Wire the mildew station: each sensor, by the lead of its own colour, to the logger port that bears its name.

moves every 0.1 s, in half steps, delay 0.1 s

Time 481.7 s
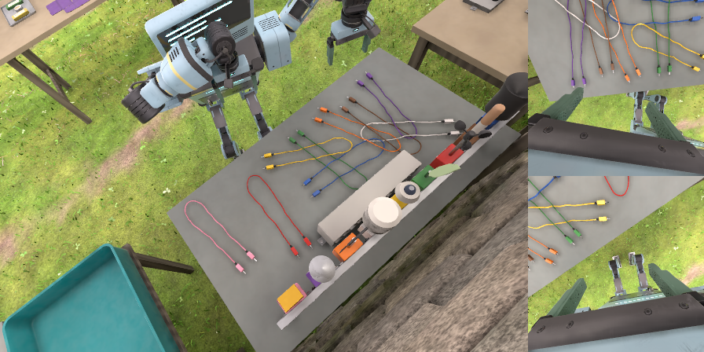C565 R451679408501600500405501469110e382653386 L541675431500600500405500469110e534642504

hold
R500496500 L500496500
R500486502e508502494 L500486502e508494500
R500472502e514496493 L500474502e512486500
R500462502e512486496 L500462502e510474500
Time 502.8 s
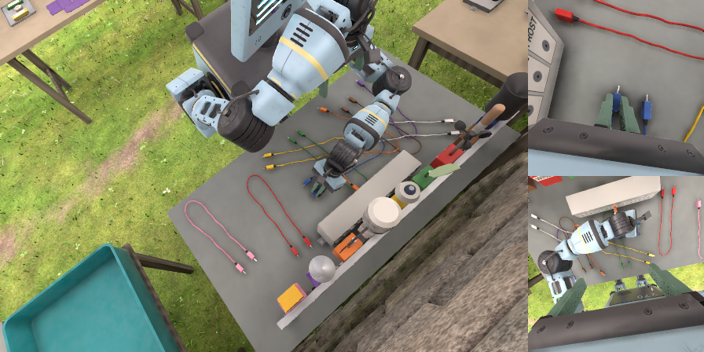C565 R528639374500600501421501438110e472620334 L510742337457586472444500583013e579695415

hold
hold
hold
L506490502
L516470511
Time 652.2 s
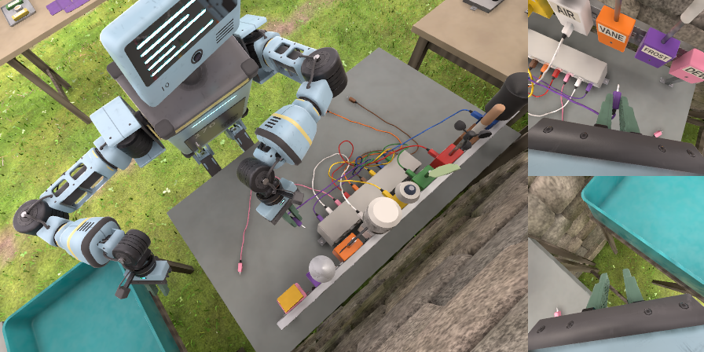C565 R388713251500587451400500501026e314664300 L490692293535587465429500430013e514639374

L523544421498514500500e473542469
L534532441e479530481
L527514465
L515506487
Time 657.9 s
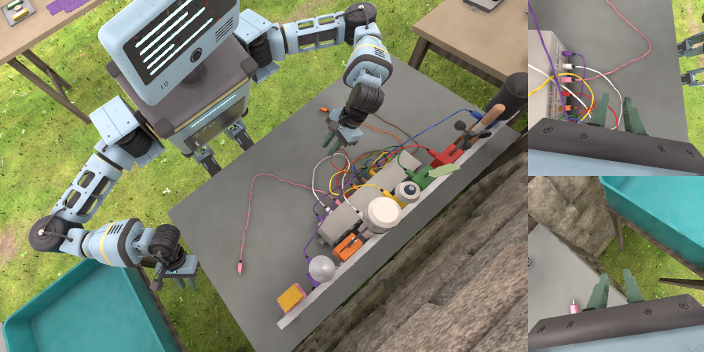C565 R407720255500587450400500500026e330666288 L521703363454587482464501593026e552660450

L543518624500574500500
L543526626502574500500
L543520626502576500500
L543522626502576500500
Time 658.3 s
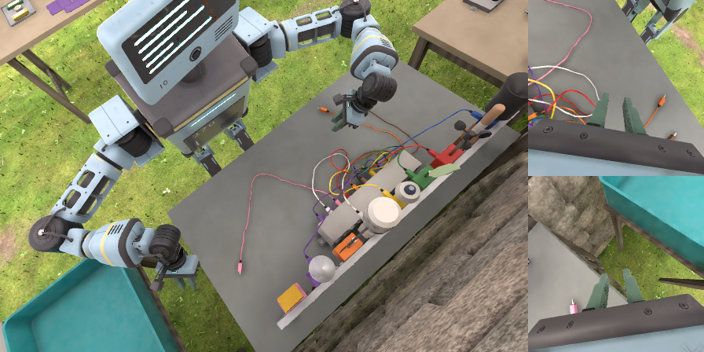C565 R406720255500587450400500500026e330665288 L531708393452587512524501597026e549663465

L545522624502574500500
L542518608502564502500
L533512583502552502500
L520508549502532500500
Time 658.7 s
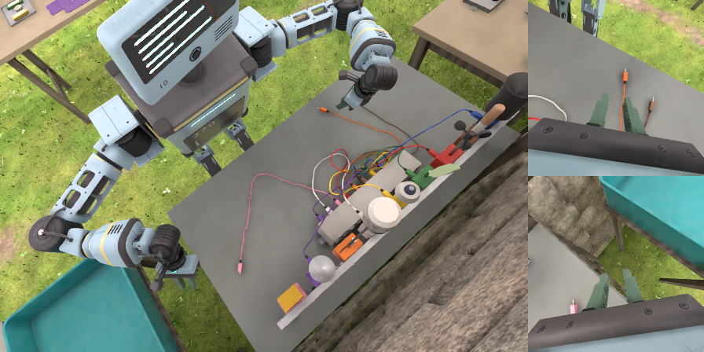C565 R406720255500587450400500500026e330665288 L540712417463587533568500574026e545664475

L509504518
hold
L500500500500500500500
hold
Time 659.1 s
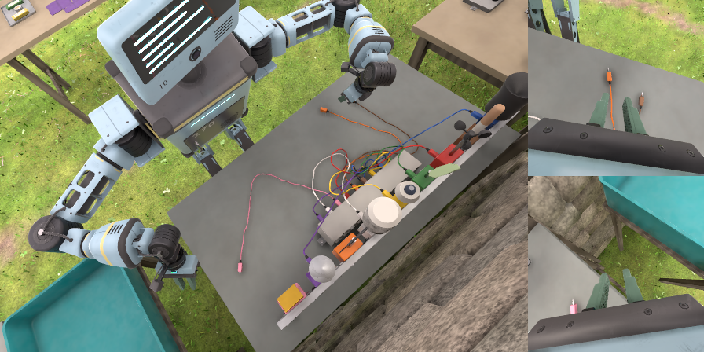C565 R406720255500587450400500500026e330665288 L542713421467587537574500567026e544664476

B500503500
B500510500
B500519500
B499526500
B499530500
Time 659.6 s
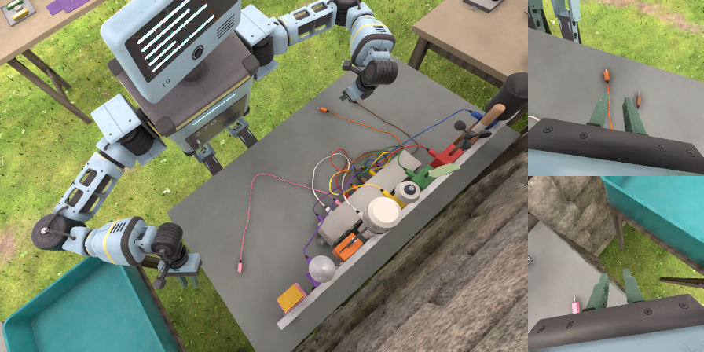C565 R409720257500587450400500500026e333665291 L545713423467587537574500567026e547664479

B499531500
B499529500
B499526500
B500520500
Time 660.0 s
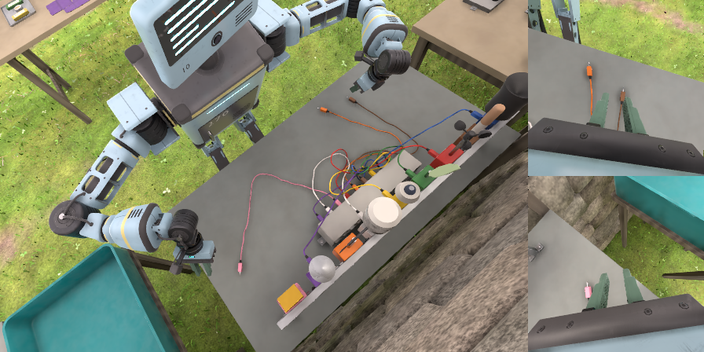C565 R421720267500587450400500500026e345665301 L556713433467587537574500567026e559664489

B500512500
hold
hold
hold
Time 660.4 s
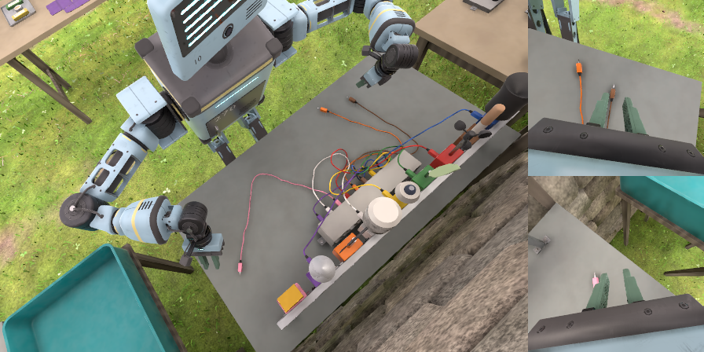C565 R425720270500587450400500500026e347665303 L560713436466587537574500567026e562664491

hold
hold
hold
hold
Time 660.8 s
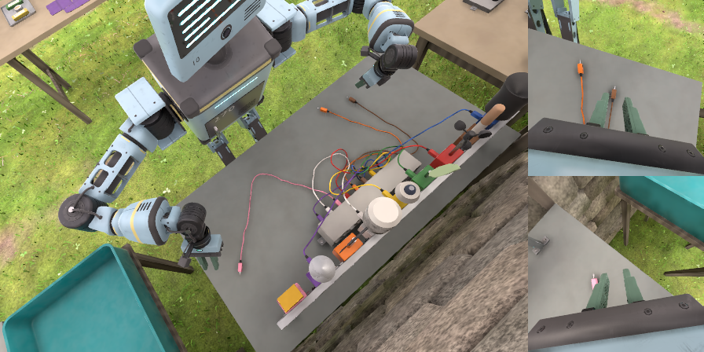C565 R424720270500587450400500500026e347665303 L560713436467587537574500567026e561664491

R516514509
R537530518
R557546524
R567554529
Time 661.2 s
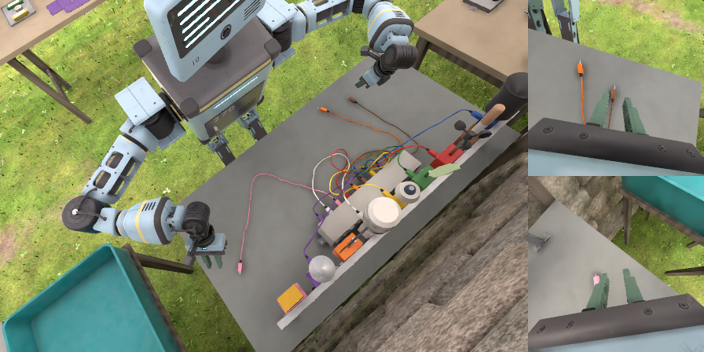C565 R428723272500587450400500500026e351666301 L559713436467587537574500567026e561664491

R557546526
R537530518
R518514509
hold
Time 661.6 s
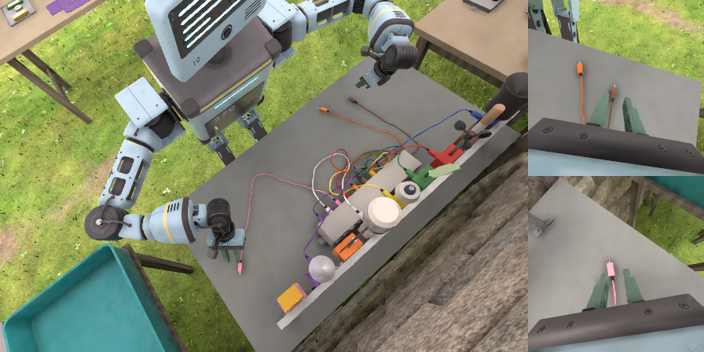C565 R440733277500587450400500500026e364672296 L560713436467587537574500567026e561664491

hold
hold
hold
R508524488500502500500e512502496
R515546477500504500500
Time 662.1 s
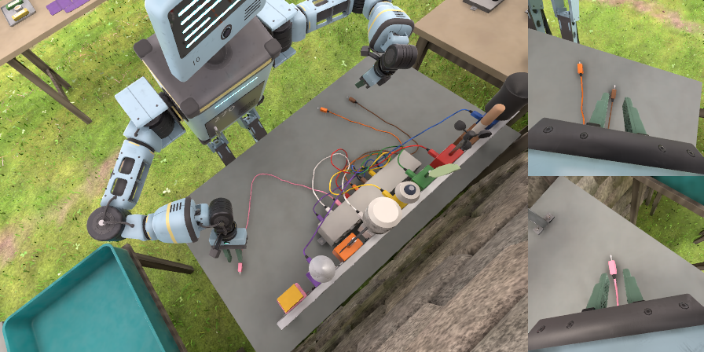C565 R440733277500587450400500500026e364672296 L559713436467587537574500567026e561664491

R511548472
R503538478500502500500
R500522488
hold
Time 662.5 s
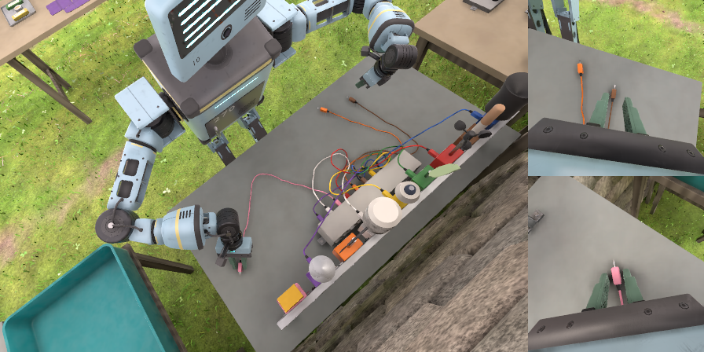C565 R442743272498587450400500503026e368675296 L559713436467587537574500567026e561664491

hold
R500498500500500500474
hold
hold
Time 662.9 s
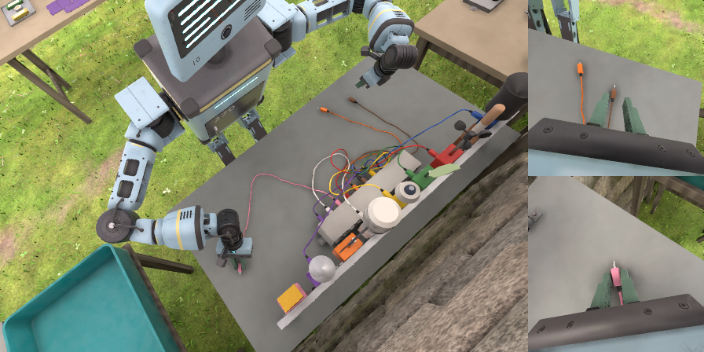C565 R442743271498587450400500503014e368675296 L560713436467587537574500567026e561664491

hold
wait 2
R500470500
R502436500498498500500
R508412500500494500500e492462498
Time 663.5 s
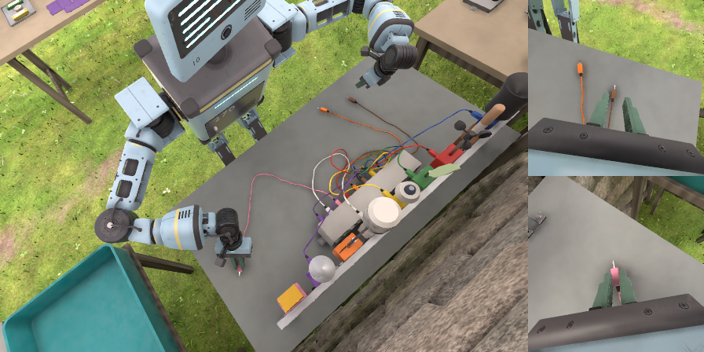C565 R442736271499586450400500502013e367673296 L559713436467587537574500567026e561664491

R522402501500486500500e498456496
R548400500500468500500e510458494
R574406501500450500500e522464493
R592410502500438500500e532466493
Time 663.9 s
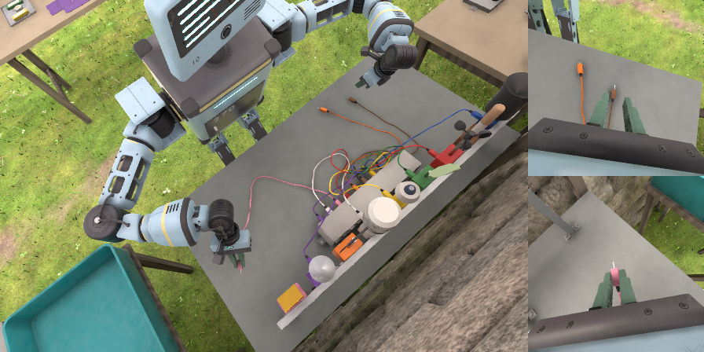C565 R452715272510586451402500479013e369664295 L559713436467587537574500567026e561664491

R598418500500434500500e536468493
R599436486500440500500e550476492
R593460472500454500500e556486492
R572480463500474500500
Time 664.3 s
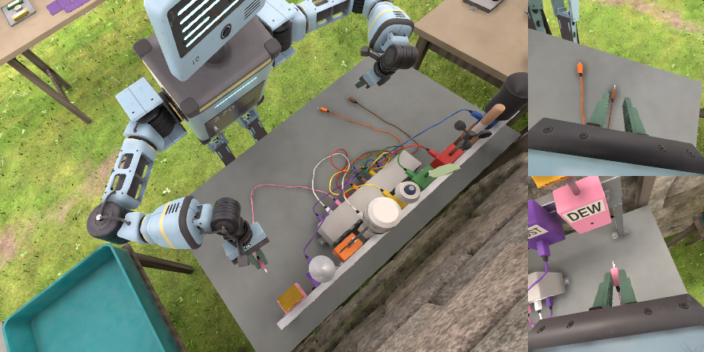C565 R473702269529587460419500441013e379659293 L559713436467587537574500567026e561664491

R544494462
R519506477500498500500
hold
hold
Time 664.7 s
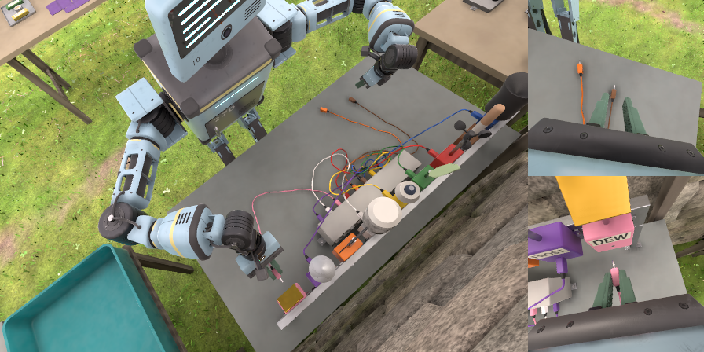C565 R479701263531587461422500437013e385659293 L560713436467587537574500567026e561664491

R498500500
hold
hold
R505498482
R509496468
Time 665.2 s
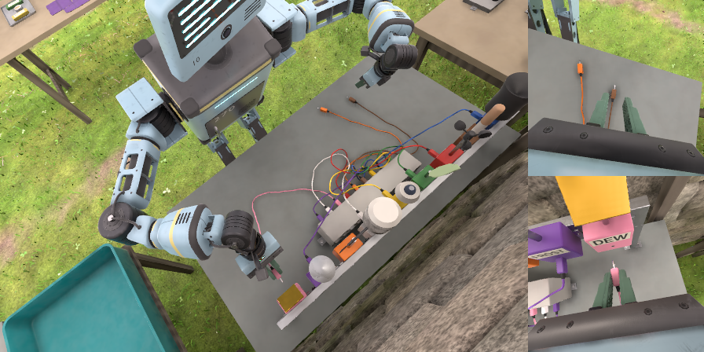C565 R479701263531587461422500437013e385659293 L559713436467587537574500567026e561664491

R511498472
R513502485
R510502490
R508502490
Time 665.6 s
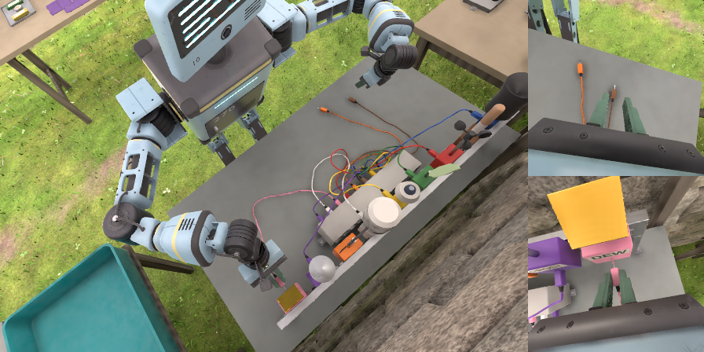C565 R481701258531587461422500437013e388659293 L560713436467587537574500567026e561664491

R508502488
R510502488
R506502490
hold
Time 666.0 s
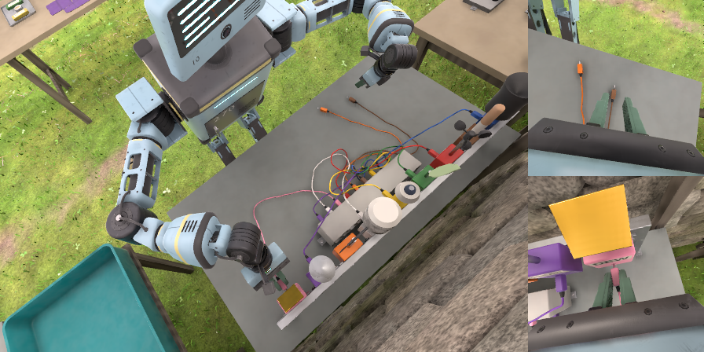C565 R483701256531587461422500437013e390660293 L559713436467587537574500567026e561664491

hold
R511504484
R519506475
R519508475
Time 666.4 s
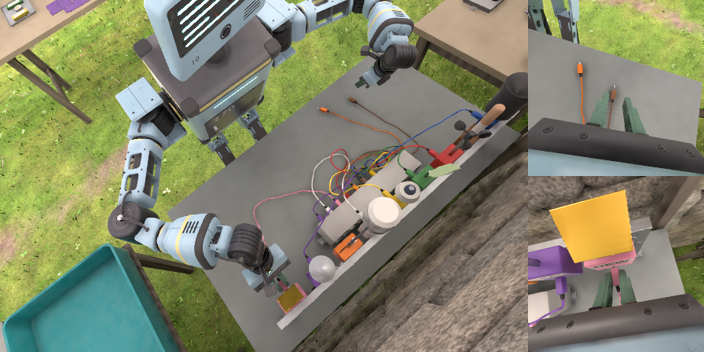C565 R483701255531587462422500437013e391660293 L559713436467587537574500567026e561664491

hold
hold
hold
R504504490
R500500498e488492500
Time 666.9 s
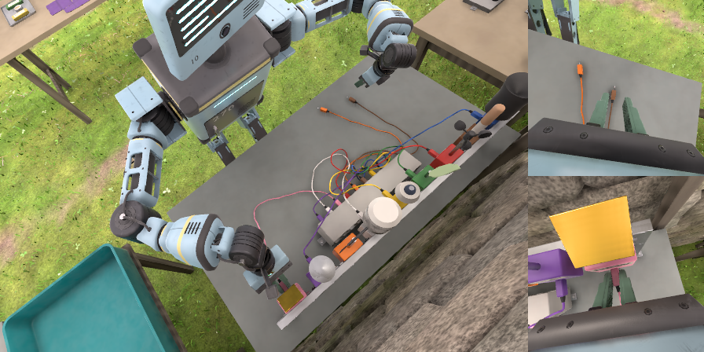C565 R484701255530587462422500438013e392660293 L559713437467587537574500567026e561664491

R498500500
R500498500
hold
hold
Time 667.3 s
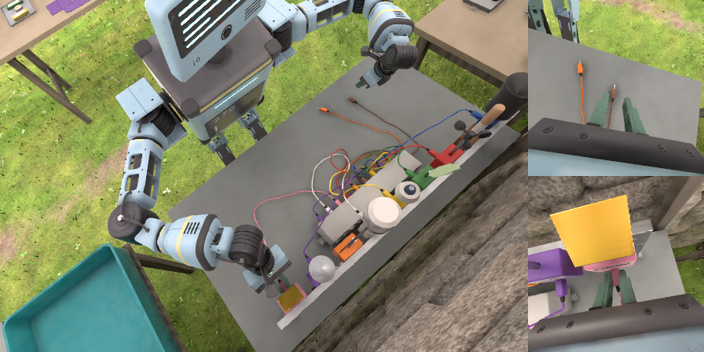C565 R484701255531587461422500437013e391659292 L560713436467587537574500567026e561664491

R500498500500500500513 L500524500
R498496504 L500550500
R483488519 L500572500
R468478539 L500580500
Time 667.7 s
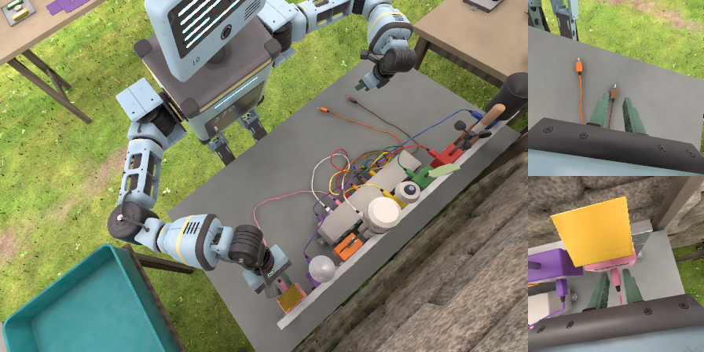C565 R483700256531587461422500437026e390658293 L560720436467587537574500567026e562665490

R452470554 L500568502
R439468562 L500546502
R425474561500500500500e422486509 L500522500
R414484558
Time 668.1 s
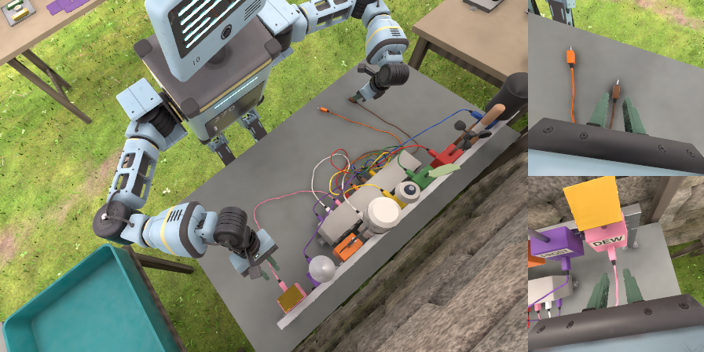C565 R472694267531587461422500437026e376656294 L559733436466586537574500567026e562667489

R402494554 L500500500
R394506550
R394506548
R396506546
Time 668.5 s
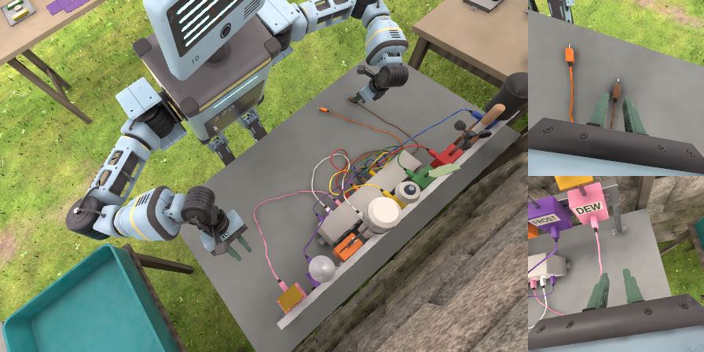C565 R451693279532586461422500437026e355657300 L560733436466587537574500567026e562667489

R412506540
R433506529
R463504517
hold
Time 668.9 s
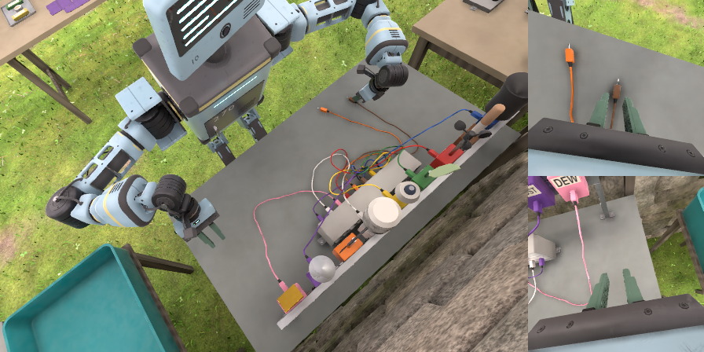C565 R435693286532586461422500437026e342658306 L559733436466587537574500567026e562667489

hold
hold
L519450477500502500494
L536406461500500500500
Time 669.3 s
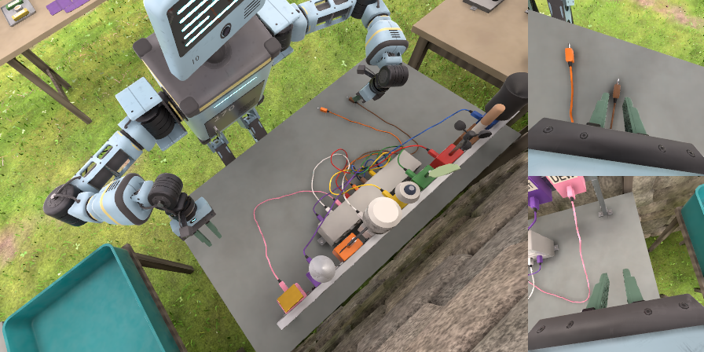C565 R434694287531587461422500437026e340659307 L560732436466586537574500567026e563667488

L523422475500496500500
L498470506502494500500
L485498525500494500500
L479512529500494500500
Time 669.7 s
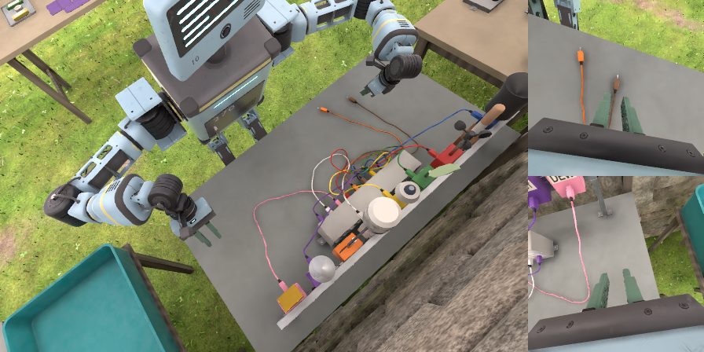C565 R434694287531587461422500437026e340659307 L563719432466587537573500568020e563665487

L477530525
L479546523
L479550521
L479550521
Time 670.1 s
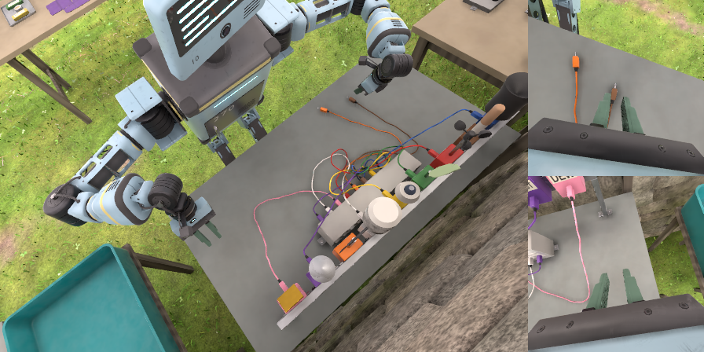C565 R434694287531587461422500437026e340659307 L559725438465587536571500570020e561665492

L479550521
L479550521
L479550521
L483548517
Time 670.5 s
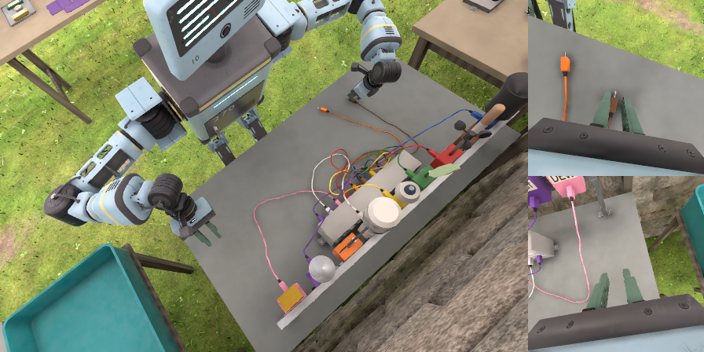C565 R434694287531587461422500437026e340659307 L554737443465586536571500570020e559667496

L498530502
L515510487
L523500477
L523498477500500500480
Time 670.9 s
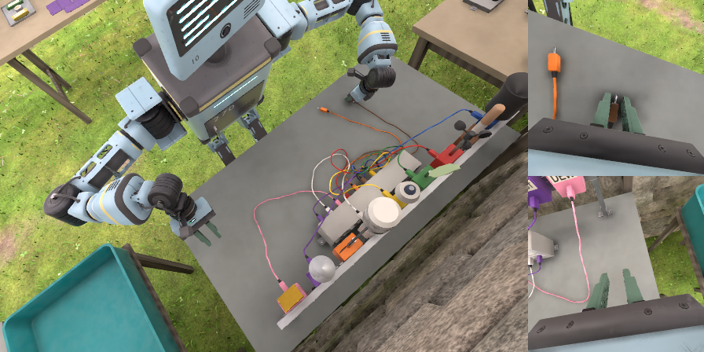C565 R434694287531587461422500437026e340659307 L554743442465587536571500570020e560668493

hold
L504500496
hold
hold
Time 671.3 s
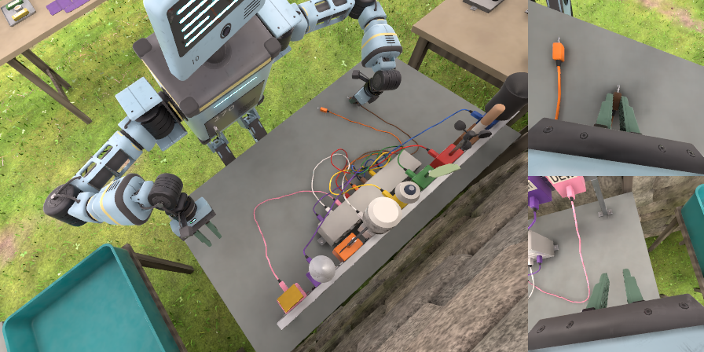C565 R434694287531587461422500437026e340659307 L557742440465586536571500570013e561669491

hold
L500468500
L500434500500498500500
L500408498500490500500
L498398496500478500500
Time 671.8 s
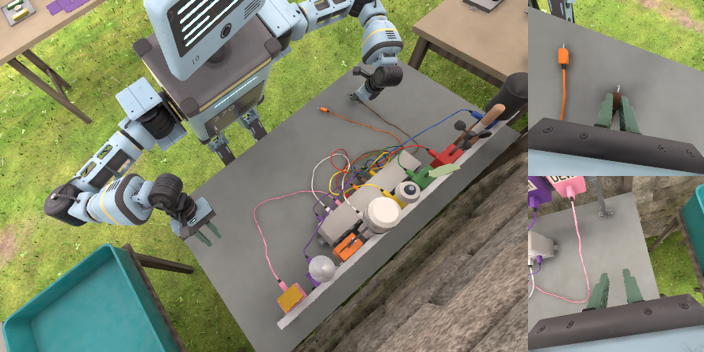C565 R434694287531587461422500437026e340659307 L557736440465587535571500571013e560667493

L496400494500456500500
L496410492500436502500
L496418490500424502500
L496426490500422502500e472490541
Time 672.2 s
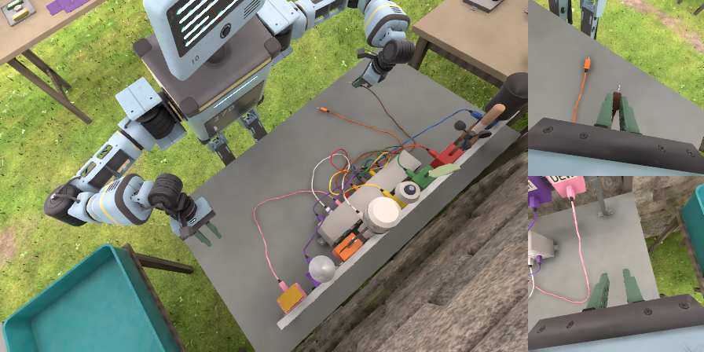C565 R434694287531587461422500437026e340659307 L556712438454587520540500592013e555661502

Re500496502 L500430488500422500500e472496539
L505432484500422500500e472498537
L511438476500422500500e475496531
L517450471500422502500e479498523
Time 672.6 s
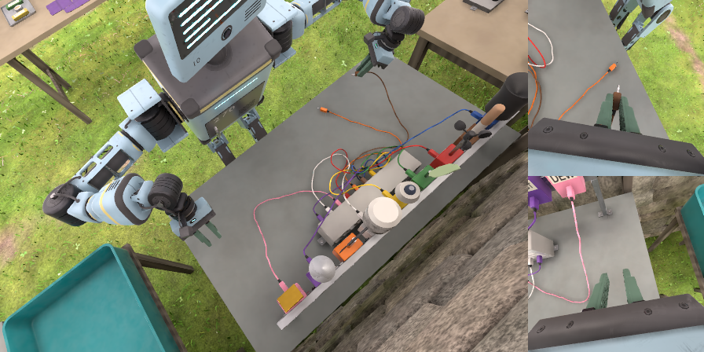C565 R434693287531587461422500437026e340658307 L556697435451587491482500598013e549660510

L528458461500422502500e485498515
L536464455500420500500e492500510
L544472448500420500500
L551480440500422500500
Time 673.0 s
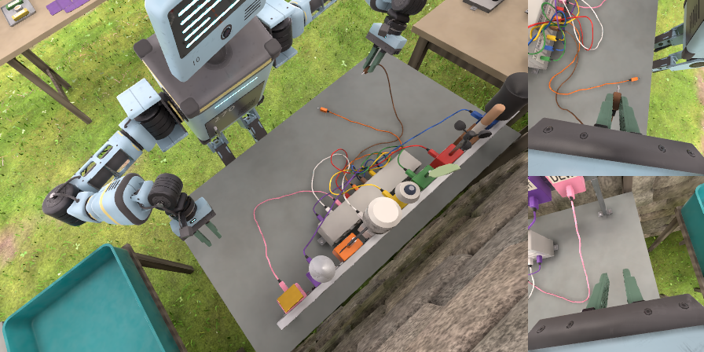C565 R434694287531587461422500437026e340658307 L563688427464587465430500572013e547660512

L561492430500422500500
L567498423500422498500
L575506417500422498500
L580514413500420498500
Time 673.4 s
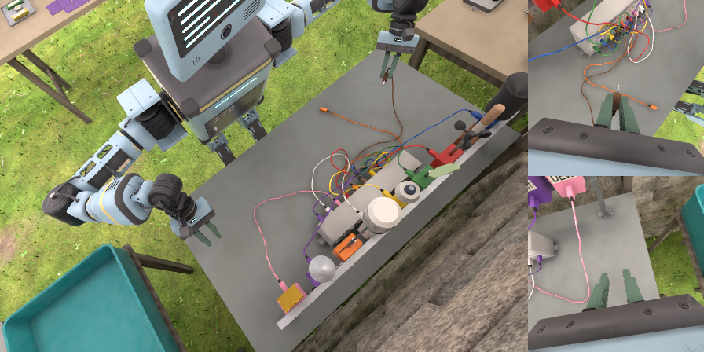C565 R434694287531587461422500437026e340658307 L576686411489587451402500522013e553660505

L584518411500420500500
L584518411500422500500
L584522411500424498500e548502406
L582528413500430498500
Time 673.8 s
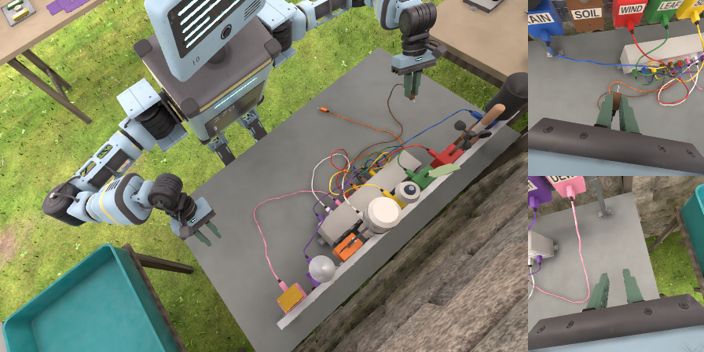C565 R434694287531587461422500437026e340658307 L594690392517587453407499464013e563661487

L575538419500452498500
L565552427502474498500
L552544442
L538526458
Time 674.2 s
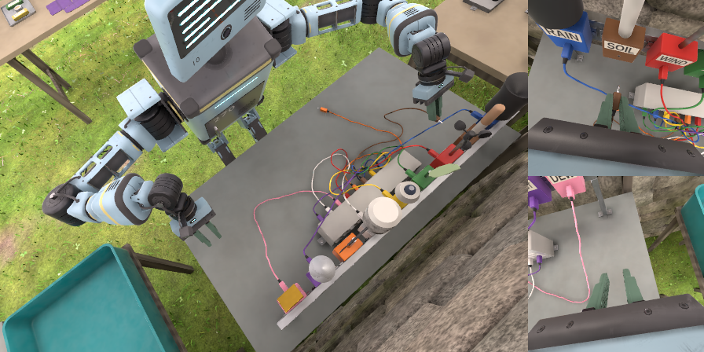C565 R434694287531587461422500437026e340658307 L608699375530587461422499438013e569663468

L519512479500500498500
hold
L500502500
hold
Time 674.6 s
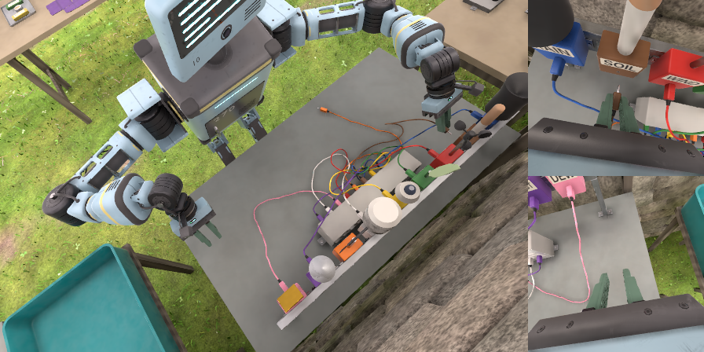C565 R434694287531587461422500437026e340658307 L612701371531586461422500437013e569664464

hold
L500500500
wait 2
L514494495
L527492487
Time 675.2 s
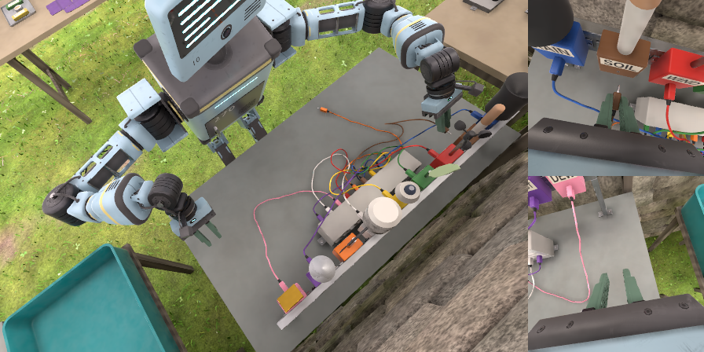C565 R434694287531587461422500437026e340658307 L612701371531586461422500438013e569664463

L523494485
L515500487
L508502488
L508502490
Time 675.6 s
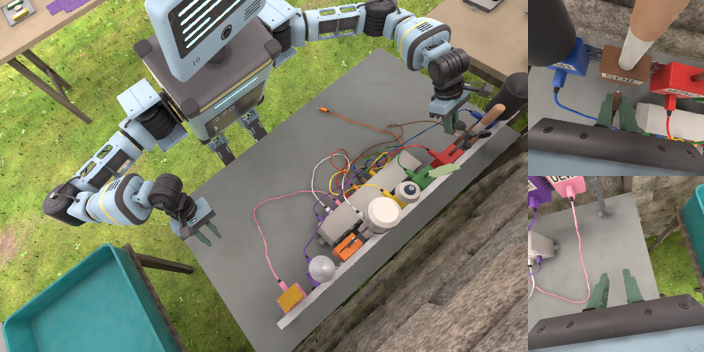C565 R434694287531587461422500437026e340658307 L617700368531587461422500438013e570664460

L508502488
L510502488
hold
hold
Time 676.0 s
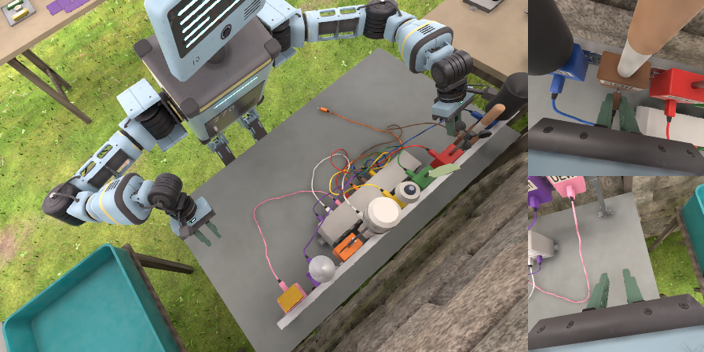C565 R434694287531587461422500437026e340658307 L618700366531587461422500438013e570664457

hold
L513504485
L521506475
L519506479
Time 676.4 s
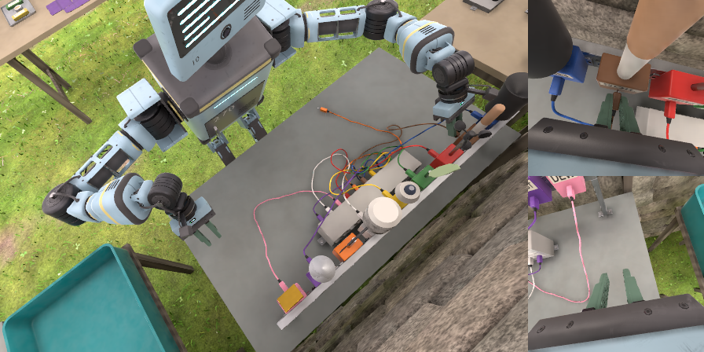C565 R434693287532587461422500437026e340658307 L619700365531587461422500438013e570664454

hold
hold
L508502494
L500500500e502492512
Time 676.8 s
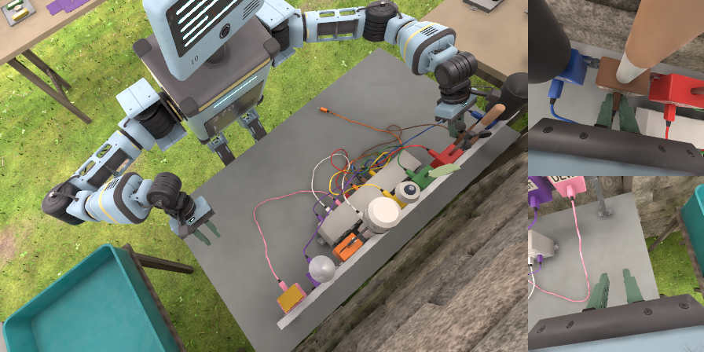C565 R433693287532586461422500437026e340658307 L619700365530587462422500438013e570664454

L498498502
hold
hold
L500498500500500500513
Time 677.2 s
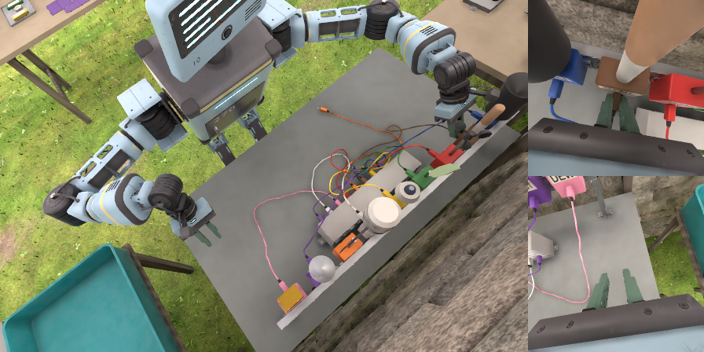C565 R434694287531587461422500437026e340658307 L619700365531587461422500438013e570663455

hold
hold
hold
L498496502
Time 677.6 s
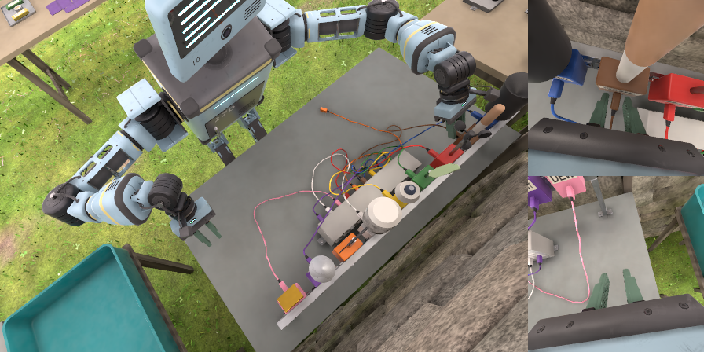C565 R434694287531587461422500437026e340658307 L619700365531587461422500437026e570663456

L485476515
L471454531500506500500
L444452550500526500500
L419468563500546502500
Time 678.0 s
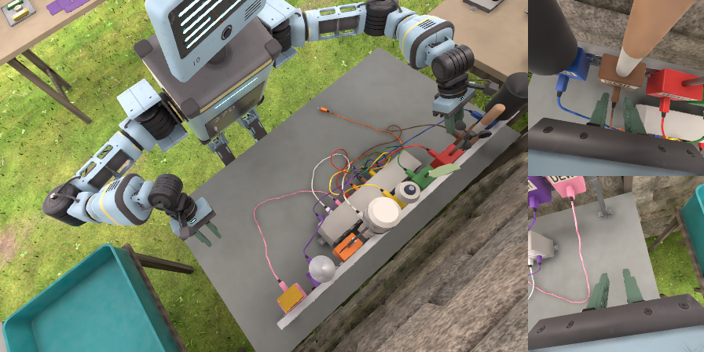C565 R434694287531587461422500437026e340658307 L614693369530586460419500441026e569661464

L405496570500564502500
L397520570500576502500
L393532570500580502500
L391532572500582502500
